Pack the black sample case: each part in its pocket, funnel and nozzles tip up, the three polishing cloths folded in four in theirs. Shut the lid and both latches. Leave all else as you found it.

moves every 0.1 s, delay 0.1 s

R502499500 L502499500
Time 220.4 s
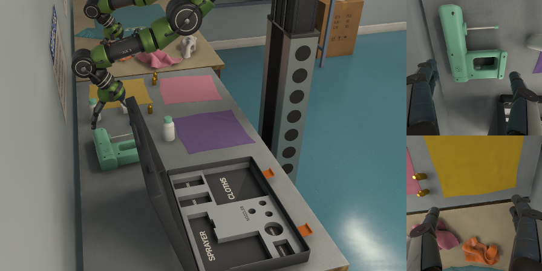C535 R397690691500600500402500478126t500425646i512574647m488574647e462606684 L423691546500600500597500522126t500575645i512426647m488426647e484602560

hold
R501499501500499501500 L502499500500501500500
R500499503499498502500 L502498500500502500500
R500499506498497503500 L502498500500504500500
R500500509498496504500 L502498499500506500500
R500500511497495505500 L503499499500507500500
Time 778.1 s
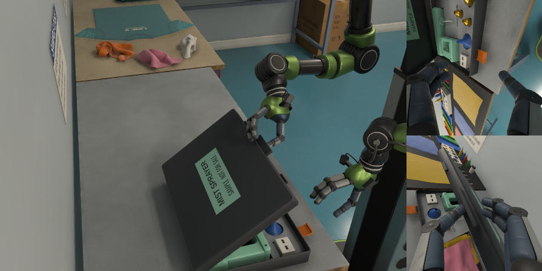C535 R539663476456537418421441516027t500477646i512522647m488521647e625636563 L584697450432571480568571520092t500555646i512446647m488446647e678619414

R520527505503500507500
R519528505503500508500
R518529504503499508500
R517529504503500508500
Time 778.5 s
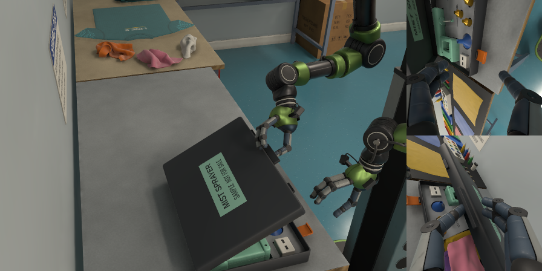C535 R545671478453535419426434514027t500477646i512522647m488521647e632633568 L584697451432571480568571520092t500555646i512446647m488446647e678619414

R516529504503500508500
R514529504502500507500
R512528503502500507500
R511526503502499507500t500502499
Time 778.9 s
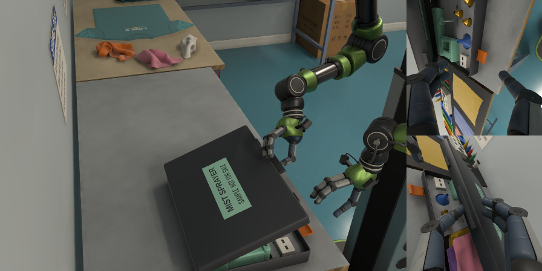C535 R550681479450533420432427512027t500477646i512522647m488521647e635631573 L584697451432571480568571520092t500555646i512446647m488446647e678619414

R509525502502500506500
R508523502501500506500
R507521502501500505500
R506519502501500505500
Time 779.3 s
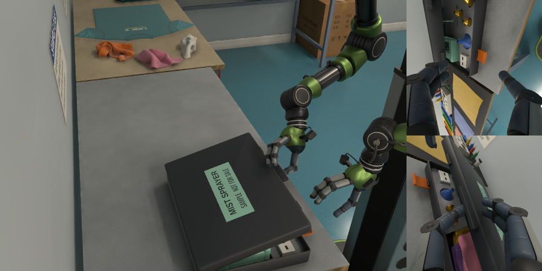C535 R553689480448531420438423511027t500477645i512522647m488521647e635631576 L584697450432571480568571520092t500555646i512446647m488446647e678619414

R505518502501500504500
R504516501501500504500
R504515501501500504500
R503514501501500504500
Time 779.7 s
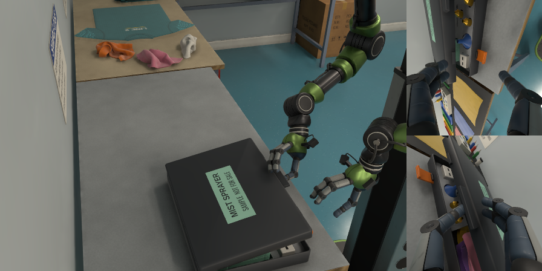C535 R554694480447529420442419510027t500477645i512522647m488521647e635631577 L584697450432571480568571520092t500555646i512446647m488446647e678619414

R502513501
R502512501500499503500
R502510500
R502510501501500503500
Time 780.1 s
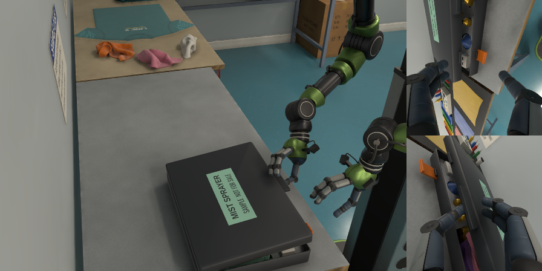C535 R555699480446527420444417509027t500477645i512522647m488521647e633631578 L584697451432571480568571520092t500555646i512446647m488446647e678619414

R501508500
R501507501t500501500
R501505500500500501500
hold
